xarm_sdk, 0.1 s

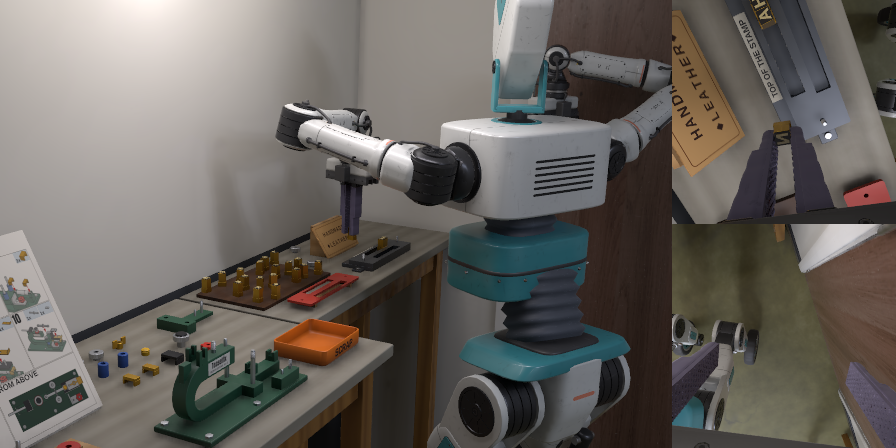R 281 -340 241, 0 0 -100, 0 -100 0, 128. L 493 98 87, 0 1 -100, -98 -21 0, 14. Base. Camera -1238 1365 632, 79 -56 -24, -57 -82 2
right.set_servo_cartesian([280.5, -340.0, 240.7, 179.9, 0.0, -0.1])
right.set_gripper_position(850)
left.set_servo_cartesian([492.9, 98.2, 86.9, 179.9, 0.4, -77.8])
left.set_gripper_position(93)
base.move(0.0, 0.0, 0.0)

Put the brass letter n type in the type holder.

right.set_servo_cartesian([280.5, -340.0, 240.6, 180.0, 0.0, -0.1])
left.set_servo_cartesian([502.3, 44.5, 86.9, 180.0, -0.1, -69.1])
left.set_gripper_position(0)
